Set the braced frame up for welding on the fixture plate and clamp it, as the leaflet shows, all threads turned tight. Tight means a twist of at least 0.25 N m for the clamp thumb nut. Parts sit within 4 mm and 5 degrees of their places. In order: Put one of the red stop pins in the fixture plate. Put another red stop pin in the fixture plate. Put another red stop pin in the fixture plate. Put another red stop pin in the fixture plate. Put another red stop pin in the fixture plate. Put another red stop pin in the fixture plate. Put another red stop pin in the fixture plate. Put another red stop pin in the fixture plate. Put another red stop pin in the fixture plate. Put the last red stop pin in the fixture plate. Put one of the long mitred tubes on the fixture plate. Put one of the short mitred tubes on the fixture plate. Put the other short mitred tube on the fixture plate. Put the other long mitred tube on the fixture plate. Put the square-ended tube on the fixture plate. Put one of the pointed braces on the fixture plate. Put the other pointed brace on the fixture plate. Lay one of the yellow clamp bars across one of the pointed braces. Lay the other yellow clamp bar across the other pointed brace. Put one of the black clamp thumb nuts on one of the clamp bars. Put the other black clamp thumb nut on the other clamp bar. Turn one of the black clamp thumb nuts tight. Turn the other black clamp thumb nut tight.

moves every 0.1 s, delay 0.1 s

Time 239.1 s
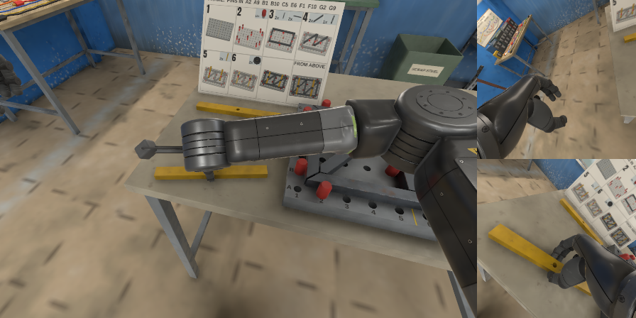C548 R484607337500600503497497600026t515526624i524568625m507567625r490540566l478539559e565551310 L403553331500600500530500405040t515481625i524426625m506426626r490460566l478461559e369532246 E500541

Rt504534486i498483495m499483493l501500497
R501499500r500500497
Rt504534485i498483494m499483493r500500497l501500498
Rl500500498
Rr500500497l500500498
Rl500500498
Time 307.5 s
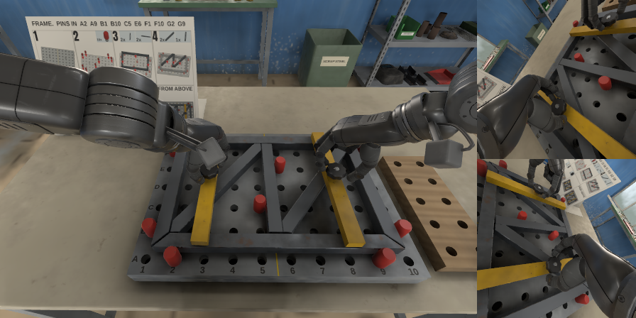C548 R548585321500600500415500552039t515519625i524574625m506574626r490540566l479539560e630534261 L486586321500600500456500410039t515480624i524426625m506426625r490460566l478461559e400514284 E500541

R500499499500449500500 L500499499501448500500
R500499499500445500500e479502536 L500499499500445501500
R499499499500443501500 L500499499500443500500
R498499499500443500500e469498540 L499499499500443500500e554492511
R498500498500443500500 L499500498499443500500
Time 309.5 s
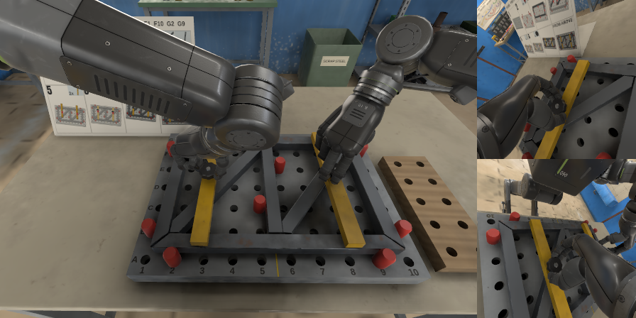C548 R548586321500600500424500435029t514525624i524569625m506569625r490540560l479539554e615536283 L486586321500600500570500429028t516475624i524432625m506431625r491460560l479460555e432506293 E500541

R500498499501557500500t503518495i498491498l500501498 L499499499500556500500t500482495i499509498r499499498l500499498e446509487
R500498499501555500500t503517495m500492497 L499499499500554499500m500507498
R499498499501552501500t503516496i498491498r499501499l500501499e517495466 L498499499500551499500t500484496i499508498r499499499l500499498
R499498500501549501500 L499499500500547500500t500485496m500507498r500499499
R499498499501545501500m500492498r499502499l500501499 L499499500500544500500t500486496i499507498m500506498e466513485
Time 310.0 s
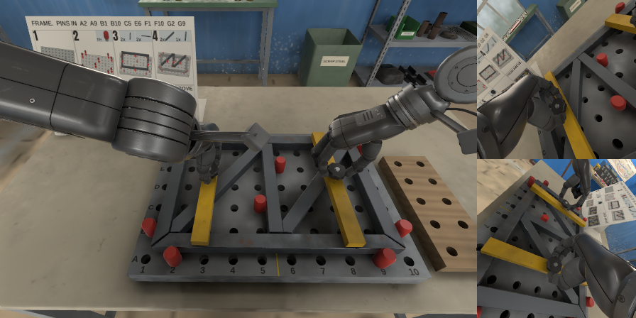C548 R548586321501600499403501526029t515526624i524569625m506569625r490541557l479540552e628535265 L486586321500600500482500402029t515475624i524432625m506431625r490459557l479459552e407511287 E500541

R499498499500542500500t501517496l500501499 L499499500500542499500t500486497r500499499
R500498499500540500500t501518495 L499499500500540499500r500498499
R499499500500539500500e497496505 L499499500500538499500t500484496i498508498m500507498e485516497
R499498500500538500500t501514496i499492498m500493498e495500512 L499499500500537500500
R500498500500537500500t501516496r500501500 L499499500500536500500
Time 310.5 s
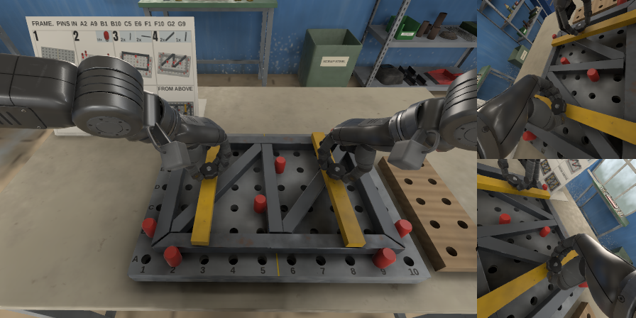C548 R549586321500600499446500584029t516525624i524569625m506569625r490543556l478542551e629531261 L486586321500600500421500439029t515476624i524432625m506431625r490457556l478458551e394520282 E500541

R500499500500540500500t501515496 L499499500499539500500
R499498500500543499500t501512497i499493498m500495498 L499499500499542500500e505529517
R499499500500546499500t500509498i499495499m500496499 L500499500499546500500
R500499500500551500500t501512497i499494498m500495498e458472538 L500499500499552500500
R500499500500555500500t501515496i498493498m500494498 L500499500499556500500t499485496i499508498m500506498
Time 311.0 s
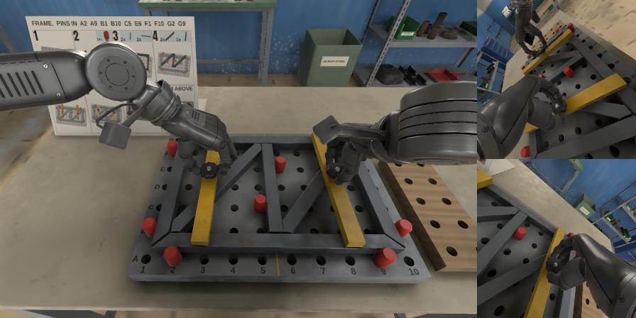C548 R548586321500600500514500599029t515525624i524569625m506569625r490543556l478542551e620524273 L486586321499600501400499504029t516475624i524432625m506431625r490457556l478458551e394533288 E500541

R500499500499557500500t502518495i498492498m500493498e451477536 L500499500499557500500e539515530
R500499500499556500500t502519494 L500499500499556501500
R501498499499556499500t503522494i499490498m500491497e455482522 L501499499500556501500e548504524
R501499499499553499500e460482515 L501499499499553501500t499485496i499511498m500509497
R500498499500548500500e466482508 L501499499499547501500t499484496
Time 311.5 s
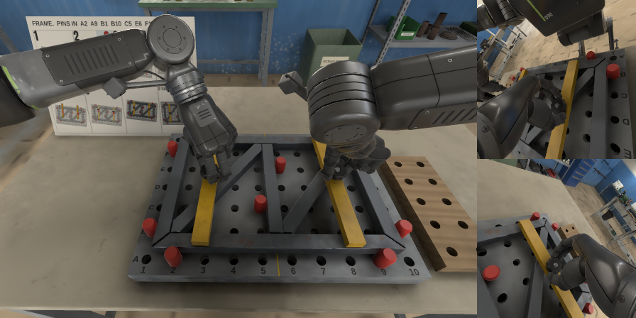C548 R548586321500600500589501545029t515524624i524568625m506568625r490543556l478542551e597514288 L486586322501600501448500585029t516475624i524431625m506430625r490457556l478458551e413540302 E500541

R500498499500536500500t501511498i499495499m500495499e477489505 L501499499500536501500t499492498i499505499m500505499
R500498499500522500500t501500500i499500500m499500500 L501499498500522501500t501500500i499500500m500500501
R500499499499510501500t500499500i500501500m500501500 L500499498500510502500t500501500i499499500m500499500
R500499499t501499500i500502500m500502500 Lt500501500i500498500m500498500
Rt501498500i500502500m500502500 L500499499500501501500t499501500i500497500m500497500
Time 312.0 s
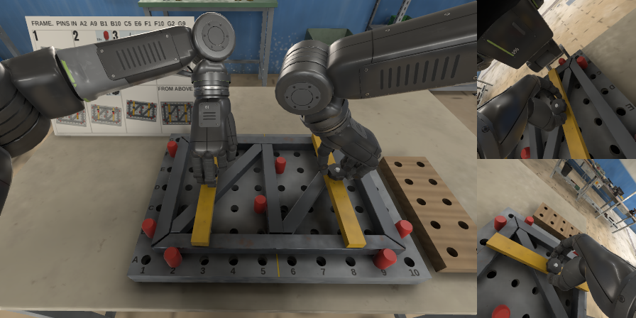C548 R548586321500600500600500493032t514523624i524569625m506570625r490543556l478542551e587509291 L486586321501600500498500600031t516476624i524430626m506430626r490457556l478458551e425540306 E500541

R500499498500500500500t501498500i500503500m500503500 Lt500502500i500497500m500497500
Lt500503500
R500499499500498500500 L500499499500498500500i500498500r500501501l500501501
R499499499500487500500t500499500r500498502l500499502 L500499499500487500500t499502500r500501502
R499499499500473500500i500501500m500501500r500499503l500499503 L499499499500473500500r500502506l500501504
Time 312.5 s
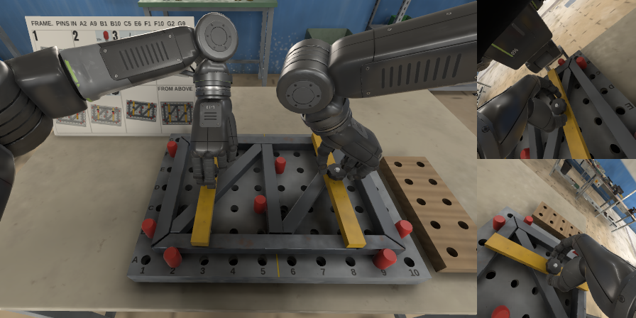C548 R549586321500600499600500493037t515520624i524572625m506573625r490543556l478542551e587509291 L486586321500600500498500600038t516479624i524426626m506426626r490457556l478458551e426540306 E500541

R499499499500459500500r500498507l501498506e518497487 L499499498500458500500r500501504l500501503e467498488
R500498499501450500500r500500505l500500504 L499499498501449500500l501501506
R500498498501444500500r500499503l500500502 L499498499501444500500r500502503e454494479
R500499498500444501500i500501500r500500502l500500502 L500498499500444499500r500502503l501501504
R500499499500444501500r500500502e548517469 L500498499500444499500r500501503l500500502e458489473
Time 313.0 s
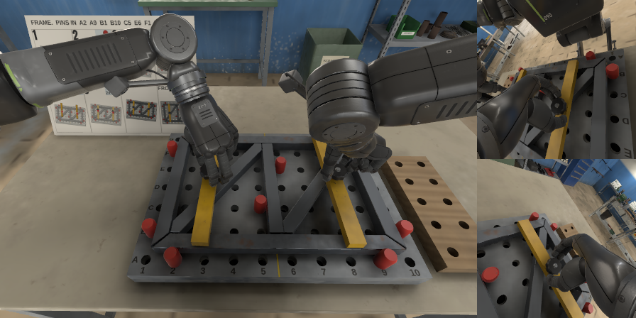C548 R549585321500600500580500560039t515520624i524573625m506574625r490541562l478540556e598509284 L486586321499600501433499574039t515480624i524426626m506426626r490459562l479460557e409539299 E500541

R500500499500445500500r500500502 L500499499501445499500
R500499499501448500500r500500502l501500501 L500498499501447499500r500499502l500500501
R501499499501451500500l501500501e541531465 L500499498501450499500e482467474
R501499500500456501500r500499501 L500498499500456499500e493458477
R501499500500460501500l500499501 L500498499500460499500
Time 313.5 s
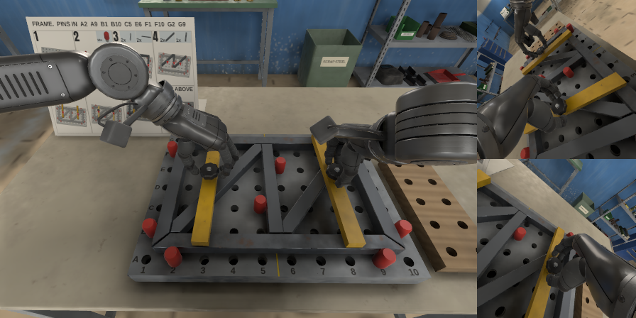C548 R548586321501600500499500600039t515520624i524574625m506574625r490541565l479540558e621521268 L486586322499600500401499489039t515480624i524426626m506426626r490460565l479461560e393530287 E500541

R500499500500463501500 L500499499500463499500
R500499500500465501500 L500499499501465500500
R500499500500466501500 L499499499500465500500e513479497
R500499500500465500500e506518499 L499499499500464500500e510495505
R499499500500463500500 L500499500500463499500
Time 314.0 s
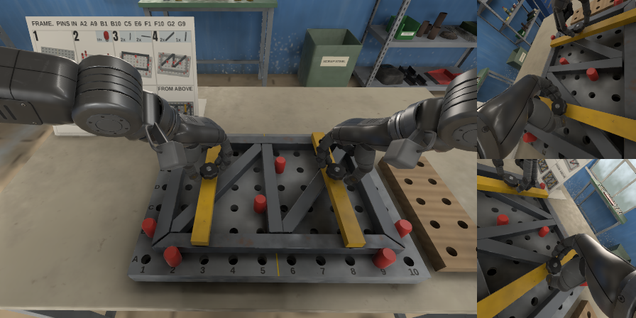C548 R548586321500600499438501578039t515520624i524574625m506574625r490540566l478539559e629531260 L486586322499600500427500431039t515480624i524426626m506426626r490460566l479461560e397513280 E500541

R500500499500460500500 L500499500500460500500
R500499499501457501500 L500498500500456500500
R500499499500452500500 L500499499501452500500
R499499499500447500500 L500499499500448500500
R498499499500444500500e477501538 L499499499500445500500e558483513
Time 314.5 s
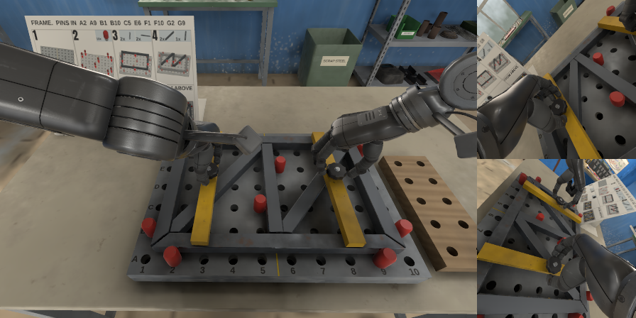C548 R549585321500600500402500518039t515520624i524574625m506574625r490540566l478539559e628537266 L486586322500600500492500400039t515480624i524426626m506426626r490460566l479461560e410507286 E500541

R499499499500444501500 L499499499500443500500
R499498499500443500500e467497541 L499499498500442501500
R499500499500444500500 L499500498499443500500e547501509
R498499499501444499500 L499500498499444500500
R498499499501444499500t500501500i499499500m500499500e464497531 L499499498499444500500t500499500i500503500m500502500
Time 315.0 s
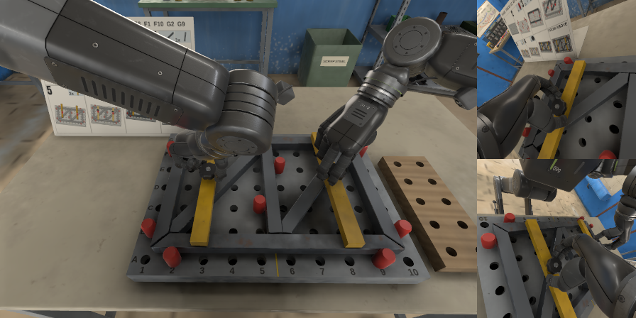C548 R548586321499600499431499428039t515520624i524574625m506574625r490540566l478539559e613537285 L485586322500600501578500438039t515480624i524426626m506426626r490460566l479461560e436503292 E500541

R499499499501450499500t500505500i499495500m500495500 L500499498499450500500t500495500i500507500m500505500
R499499499500458499500i500495500e475495517 L500499499499458500500m500505500
R500499499500474499500t500505500i500495500m500495500 L499499499500474500500t500496500m500505500
Rt500504499i500499499m500498499e491492504 Lt500499500i499503499m500502499
R500499499501503499500t501517496i499493498m500493497r500500498l501501498 L500499498500504500500t502487497i499508498m500507497r500500498l500500498
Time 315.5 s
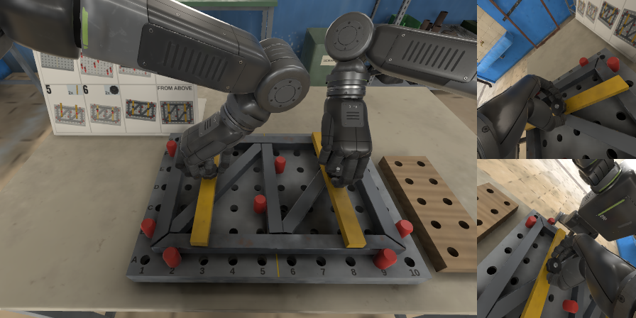C548 R548585321499600499502499400032t515523625i524570625m506570626r490540566l478539559e600536295 L486585321500600500599500511032t515477624i524431626m506430626r490460566l479461560e447507295 E500541

R500499499501515499500t503527491i498488497m500488495r500500497e504494496 L500499498500515500500t503476493i498512496m500511495r500500497
R500499499500530500500t503528491i498487497m500487495l501501497 L500499499500530500500t503476493i498512497l501500497
R500498499500545500500m500486495r500500497 L499499499500545500500t501478494i498513497m500510497r500500497e483490493
R500498498500554500500t503525492m500487496r500500497l500500498 L499499499500554500500r500500497l501499497
R499498499500557500500t503523493i499489497m500488496l500500498 L499499499500556500500t501480495i499512497m500509498
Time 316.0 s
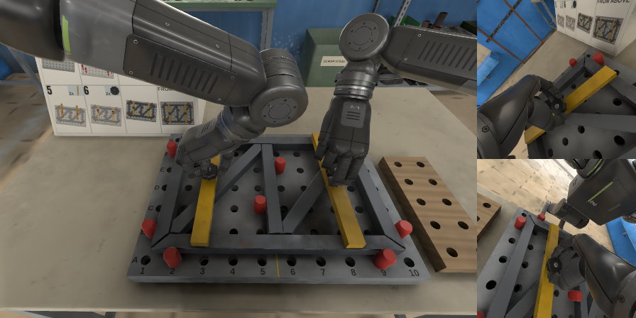C548 R548586321500600500466500406028t514526624i523569625m506569625r490540563l479540556e606534292 L486586321500600500597500475028t516476624i524432626m506432625r490460563l479461557e443505294 E500541

R499499499500556500500t504521494i499490498r500500497l500500498e535503465 L499499499500556500500t500482495i499511497m500508497r500500497l500500498e461496491
R499499499500556500500t504519495i499491498m500490497l500501498 L499499499500556500500t500485496i499509497m500506498l500500498
R500498499501557500500t503517495i499492498m500491497r500501497l500501498e531499459 L499499499500556500500t500487497i498507498m500505498r500499497l500500498e449506490
R500499500501558500500t503516496i499493498l500501498 L499499499500556500500t500489498l500499498
R500499499501554500500t502514496m500492497r500501498l500501498 L499499499500553500500m500505499r499499498l500499498e445517487
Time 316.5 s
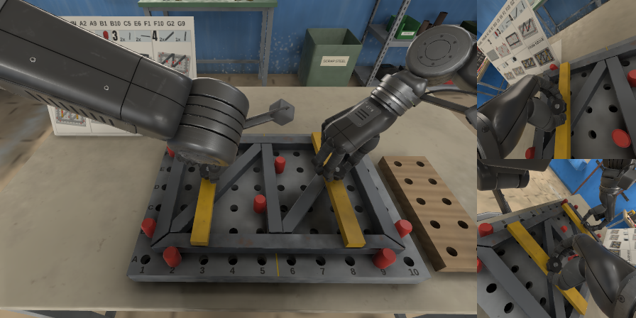C548 R548586321501600499403500476029t514525624i524569625m506569625r490540559l478541553e622536274 L486586321500600500531500405029t516476624i524433625m506432625r491460558l479460553e422504289 E500541

R500499499500550501500r500501498e515496469 L499499499500549500500t500487497r499499499
R500498499500547501500t502516496i498492498m500491497 L499499499500546499500l500499499
R499498500501545500500t502518495i498491498m500490497r500501499 L498500499500544499500e467515486
R499498500501542499500t502520494i498489497m500489496r499502499 L498500500500541499500t500488497r500498499
R500498499501539500500t502521494 L499499500500539500500
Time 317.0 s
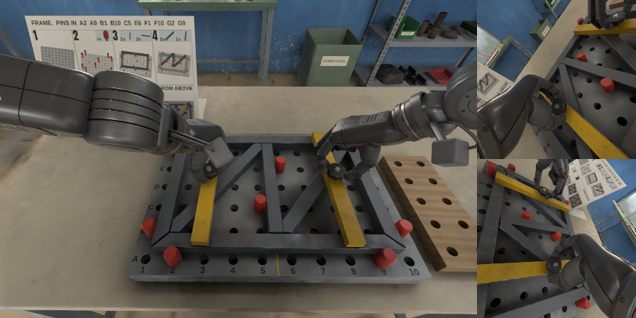C548 R549586321500600499419500559029t516525624i524569625m506569625r490542556l478542551e630533260 L486586321500600500448500414029t516476624i524432626m506431625r490459557l478459551e400513283 E500541

R500499499500538500500e497498506 L499500500499537500500e486518500
R500498500500536500500i498490498e494500513 L499499500499535500500
R500498500500537500500t501518495i498491498m499491497 L499499500499536500500t499487497m500506498
R500498500500539500500t501517495 L499500500499539500500
R499499500500542499500t500515496i499492498m500492498 L499500500499542500500
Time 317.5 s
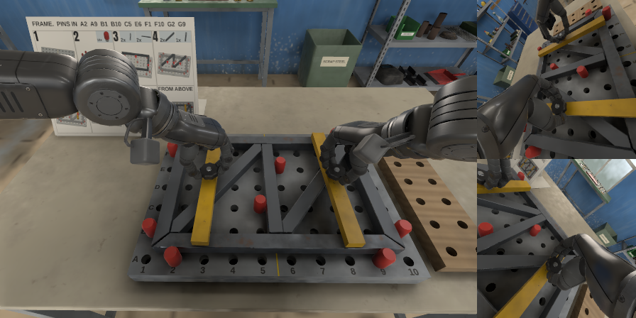C548 R548586321499600500472500596029t516525624i524569625m506569625r489543556l478542551e627530264 L486586321499600501407500464029t516476624i524432626m506431625r490457556l478458551e393523283 E500541

R500499500500547499500t500513497i499493499m500493498e465472535 L499500500499547500500e514529522
R500499500499553500500t501516496i499493498 L499499500499552500500
R500499500499556500500t501518495i498492498m500492497e452474538 L500499500499556500500e534519529
R500499500500557499500t501519495 L500500500499557500500
R500499499500557499500e454486531 L500499500500558501500e546509527
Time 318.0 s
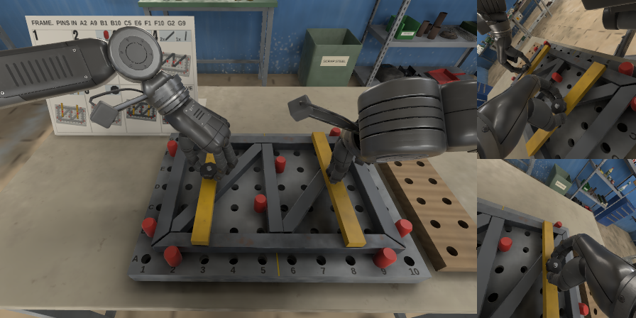C548 R548586321499600499553501585029t515524624i524568625m506568625r489543556l478542551e610518281 L486586321500600501410500545029t516475624i524432626m506431625r490457556l478458551e401537294 E500541

R500499499499557500500e456482521 L500499500500557501500
R501499499499552500500e461481513 L501499499499552501500t498488497i499509498
R500499499499546500500t503517496i499494499m500493498e468484508 L501499499499546501500t498489497
R500499499500533500500t501508498i500497499m500497499 L501499499500533502500t499495499i500504499m500503499
R500499499500519500500t500499500i500500499m500499500e489495502 L501499499500519502500t501500500i500499500m500499500
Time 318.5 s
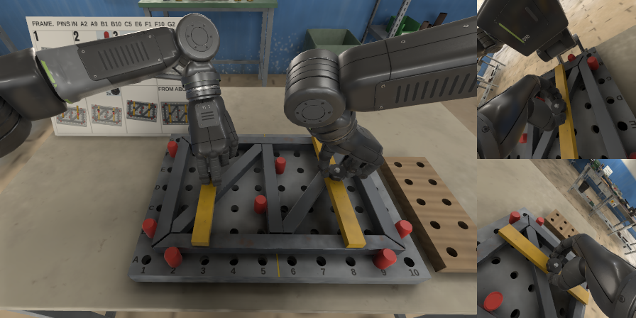C548 R548586321500600500600500510029t514524624i524568625m506569625r489543556l478542551e589510290 L486586321501600500482500598029t515475624i524432626m506431625r490457556l478458551e421540305 E500541

R501499499500508500500i500501500m500501500 L500499499500508501500t501501500i500498500
Rt500499500i500502500m500502500 L500499499t500501500i499498500m500498500
Rt501499500i500503501m500503500 Lt499502500i499498500m500498500
Rt501498500i500503500m500503500 Lt499504500i500497500m500496500
Rt501498500
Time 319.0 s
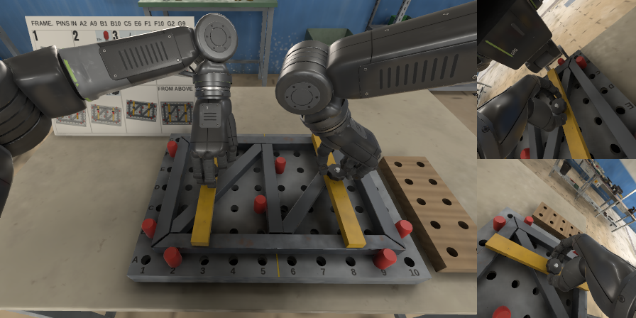C548 R549586321501600500600499492034t513521624i524570625m506571625r489543556l478542551e586509291 L486586321500600500499500600034t516477624i524429626m506428626r490457556l478458551e425540306 E500541

R499499498500496501500 L500499499500496500500t500502500i500497500m500498500r500501502l500501501
R499499498500484501500r500499502l500499501 L500499499500484500500i500499500r500502506l500501503
R500499499500470500500i500501500m500501500r501496503l500500503 L499499499500470500500t499500500r500501504l500501503e477498493
R500499499500457500500r500499505l500499503 L499499498500457500500r500503504l501502506
R499498499500449500500r500499504l501498506e529501482 L499498498500449500500r500502504l500500503e458496482
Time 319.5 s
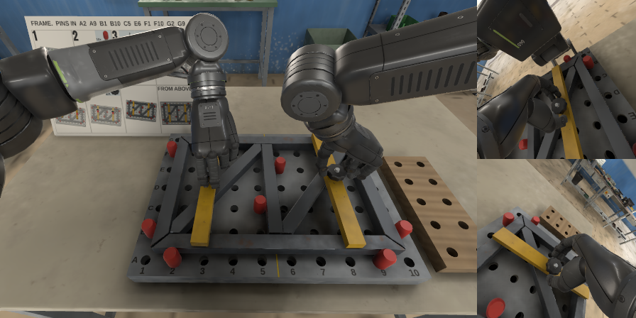C548 R548586321500600500599500513038t514520624i524573625m506573625r490541557l478541552e589508289 L486586321500600500478500598040t516480624i524425626m506425626r490459560l478459554e421540304 E500541

R499498498500445500500r500500503 L499498499500444500500l500500503
R500499498500444500500r500500502e544511473 L499498499500443499500l500500502e455491474
R500499499501444500500r500500502l500500502 L500499499501443499500r500500502l501501502
R500499499501445501500t501500500r500500502e550525464 L500499499501444499500e466481471
R501499499500447501500r500500502 L500499499500447499500r500499501
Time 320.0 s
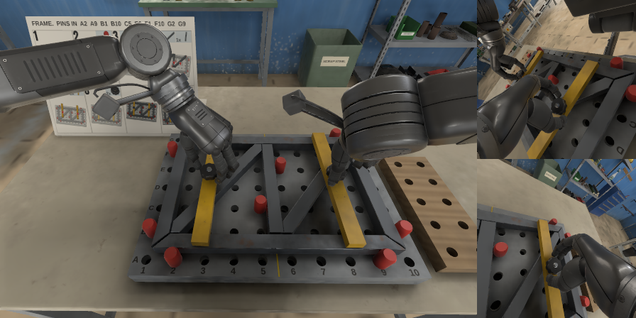C548 R548586321500600499548501588039t514520624i524573625m506574625r490541563l478539558e609513278 L486586321499600500408499539040t515480624i524426626m506425626r490461565l478461559e400536294 E500541

R501499499500450500500r500500502l501500501 L500498499500450499500r500499501l500500501e485464474
R501499500501456500500r500500502 L501498499501456499500
R500499500500462501500 L500498499501462499500e506457482
R500500500500465501500 L500499498500465499500
R500499500500466501500i500501500 L499499499500466500500
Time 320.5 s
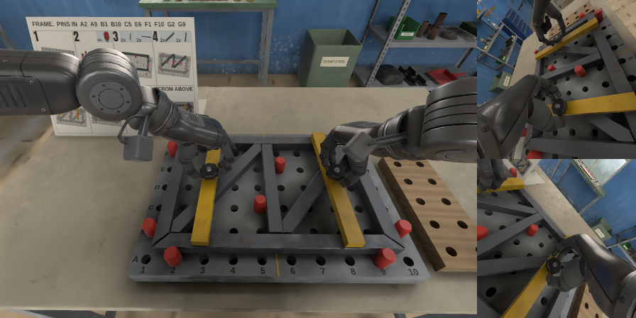C548 R548586321501600500467501594039t515519624i524573625m506574625r490540565l479539560e626526263 L486586322500600500409500459040t515480624i524426626m506425626r490460566l479461560e394519282 E500541

R500499499500466501500 L499500499500466500500e514480497
R500499499500466501500e506519499 L500499499500465500500e509498506
R500499500500465500500 L500499499500464500500e508513516
R500500500500460500500 L499499500500460500500e517508519
R499499500501456500500 L499499500500456500500
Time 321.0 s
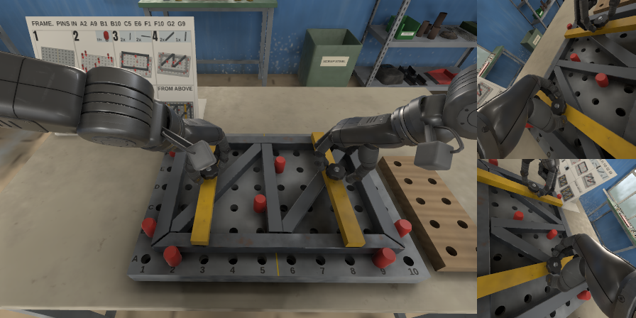C548 R548586321500600499420500559040t515519624i524574625m506574625r490540566l479539560e630534261 L486586321500600500448500415040t515480624i524426626m506425626r490460566l479461560e400512282 E500541

R499499499500451500500 L500499499500451500500
R500499499500447500500 L500499499500447500500e554481515
R499499499500444501500 L500499499500444500500
R499499499500443501500 L499499500500442501500
R499499499500443500500e468499540 L499499499500443501500e553495511
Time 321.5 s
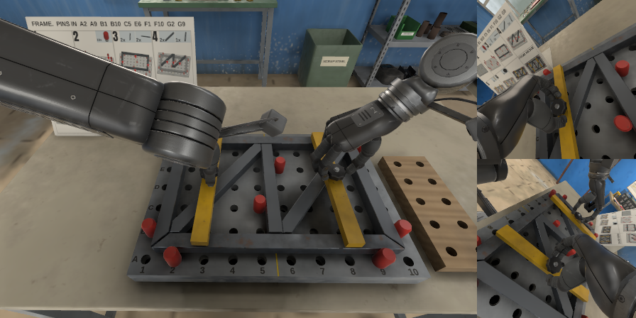C548 R548586322500600500403500477040t515519624i524574625m506574625r490540566l479539560e623537274 L486586322501600500531500405040t515480624i524426626m506425626r490460566l479461560e420507291 E500541

R498499499501443499500 L499499498500443501500
R498499499501443499500e463496535 L499499498499443500500e542500505
R499499499500444499500t500501500m500498500 L499500498499443500500t500499500i500503499m501502499
R500499499500451499500t500505500i500496500m500495500e470497523 L499499499500451500500t500495500i500506499m501506499e525505504
R499499499501460499500e476494516 L500499498500460500500i500506500m500505500
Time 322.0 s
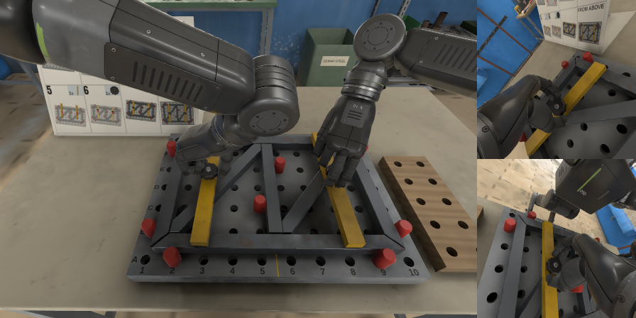C548 R548586321499600499466499406039t515520624i524574625m506574625r490540566l479539560e606537292 L486586321500600500597500475039t515480624i524426626m506426625r490460566l479461560e442506294 E500541

R499499499501475499500t500504500m500495500 L500499498500475500500t500496500m500504500
Rt500499500i500496500m500500499e493494503 Lt500501500i500501500m500499500
R500499499500505499500m500501500e500493498 L499499499500506500500t501490498i499505499m500505499r500500499l500500499
R500499499500517499500i500496500m500501500 L499499499500518499500t503476493i498511497m499511496r500500497l501500497
R500499499500533500500t500511498i499497499m500494499r500500499l500500499e517500488 L499499499500533499500t504469490i498515496m499515495
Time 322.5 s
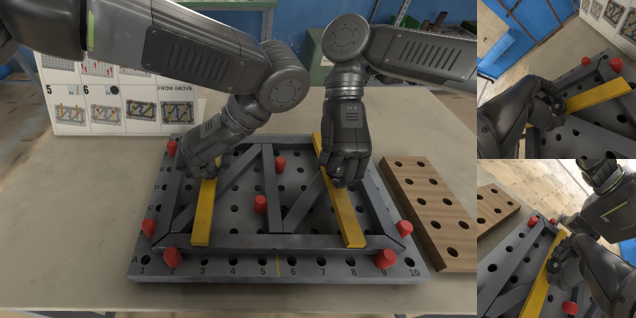C548 R548586321500600499501499400033t515522624i524569625m506571625r490540566l479539560e600534295 L486586321499600500599501510032t515477624i524431625m506430625r490460566l478461560e447508295 E500541

R499499499501547500500t501521495i498493498m500489497r500500497l500500497 L499499499500547500500m500513495r500500497
R499499499501556500500t502519495m500491497l501500497 L499498499500556500500t501475492i498513496m500511496r500500497l501500497
R499499499500558500500t502520494i498491497m500489496r500500497 L499499499500558500500t502472490i498515495m500513495e465493491
R499498500500559500500t503524493i499489497m499487495r500500497l501501498e537503462 L499499500500559500500t502468489i498516495m500515495r500500497
R499498500500559500500t503527491i498487496m499485494l500500498 L499499499500559500500t503465486i498518494m500516494r500500497l500500498
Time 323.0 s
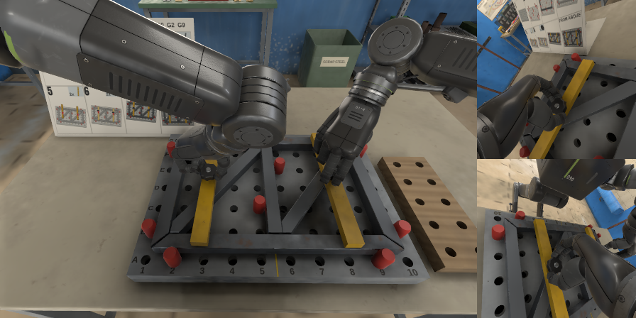C548 R548586321500600500430500429029t515525624i524569625m506569625r490540563l479539557e613536285 L486587321500600500577500436028t516475624i524432625m506432625r490460561l479461555e435504293 E500541

R499498500500558500500t503530489i498485496m499484494r500500497l500500498e530497457 L499498499500557500500l500500498
R499498500500558500500t503533487i497483495m500482493l500500498 L499499500500558500500t503465486r500499497l500500498e441516487
R499498500501554500500t502529489i498485496m500484494r500501497l500501498 L499499500501554499500l500499498
R499498500501550501500t502532487i498483495m500483493l500501498 L499498500501549499500
R500498500501545501500r500501498l500501498 L499499500500544500500e464515486
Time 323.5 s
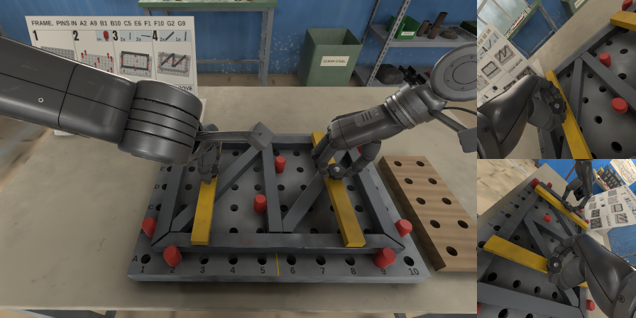C548 R548586321501600499402501521028t516526624i524569625m506569625r490540559l479540554e627534266 L486586321500600500487500401027t515475624i525433625m506432625r491460557l479460552e409509287 E500541

R500498500500541500500r500501498l500501498 L499499500500541500500t503466487r499499499l500499499e473509486
R500498500500539500500 L499498500500540500500t502467488i497516495m500515494
R499498500500538500500e498495502 L500499500500538499500t503465486i497518494m500516493r499498499
R500498500500539500500t500524492i497487497m500486495r499501499l500501499e496500510 L500499500500538499500l500499500e482530502
R500498501500538499500i497488497m500487495 L500498500500537500500e484544510
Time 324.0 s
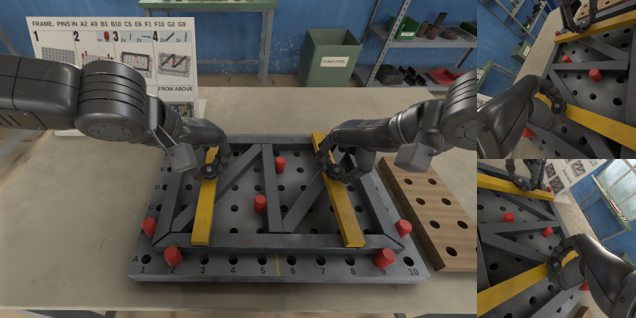C548 R548586321500600500441500581028t516526624i525568625m506569625r490542556l478541551e630531260 L486586321499600500425500434027t515475624i524432625m506432625r490458556l478459551e395517282 E500541

R500498501500538499500t501526491i497487496m500486494 L500498500500538500500t502465486r500499500e491552516
R500498500500544499500t501524492i498488496m500487495r500501500 L500499500499544500500e500559521
R501498500500550500500t502530489i498485495m500484494 L500499500499549500500e512551524
R501498500500554500500 L500499499499554500500
R501498500500556500500t501525492i498488497m500487495 L500499499500557500500
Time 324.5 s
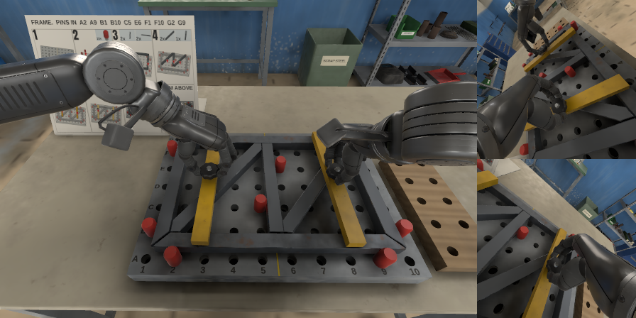C548 R548586321500600500510501599028t515525624i525568625m506569625r490543555l478542550e620523271 L486586321500600500400500501027t517474624i525432625m506432625r490457556l478458551e393541289 E500541

R501498500500547499500t503528490i497487496m499485494 L500498499499547500500
R502498499499533499500t505532488i497486496m499483493 L500498498499533500500t497467487
R502498498499518499500t509535487 L500498497499519501500e516499509
Rt511535487 Lt493468487i497521493m500515494
Rm498482493
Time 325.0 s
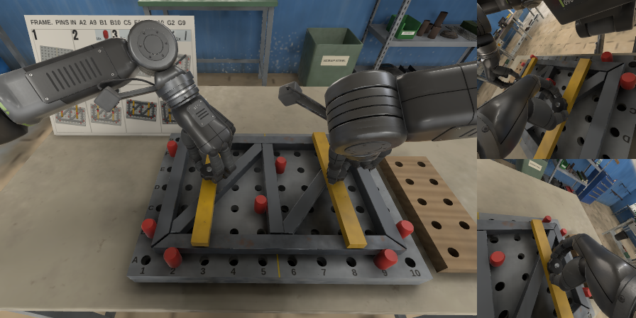C548 R548586321500600500570500571028t509525624i525566625m507569625r490543555l478542550e604516284 L486586321501600501423501563027t522473624i524430625m506432625r490457556l478458551e405548298 E500541

Rt512535487 Lt491468486
hold
R502498498499506500500 Lt490468486
R502498498499516500500
R502498498500521500500t511535486i497486495e485494508 Lt489468486
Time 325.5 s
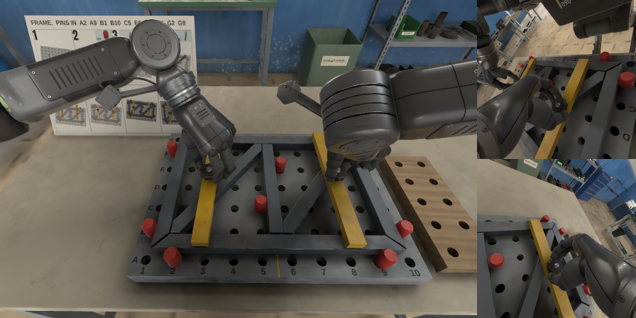C548 R548586321500600500574500567028t513525624i525566625m507569625r490543555l478542550e603516285 L486586321501600500423500564027t521473624i523430625m505432625r490457556l478458551e406547298 E500541

R502498497500514500500
R502498497499506500500 Lt488468486
hold
hold
Rt506522494i498492498m499488496 Lt495480494i499513497m501509497
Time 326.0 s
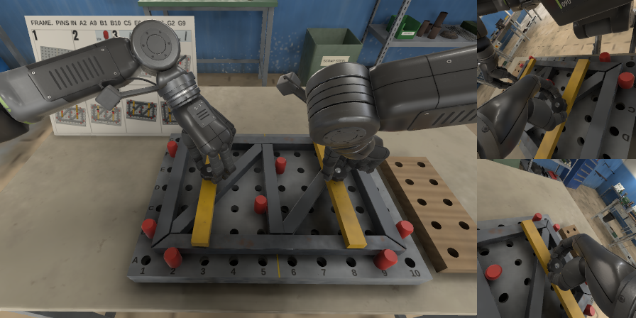C548 R548586321500600500584500555027t514525624i525566624m507570625r490543555l478542550e599514287 L486586321500600500423500564027t519474624i523430625m505432625r490457556l478458551e406547298 E500541

Rt501504500i500499500m500498500 Lt500496500i500502500m500502500
Rt500499500i500501500m500501500 Lt501500500i500499500m500499500
R502499497t500499500i500501500m500502500 Lt500501500i500498500m500499500
Rt500499499i500502499m500502499 Lt500501499m500498499
Ri500502500m500503500 Lt500501500i500497500m500498500
